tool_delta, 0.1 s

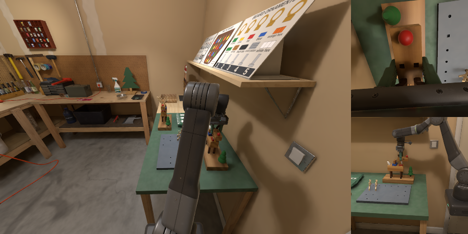R 270 460 648, 0 100 1, -100 0 1, 42. Base. Camera 693, 0 47 88, 100 0 0

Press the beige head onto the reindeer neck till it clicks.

R500500499500500500514
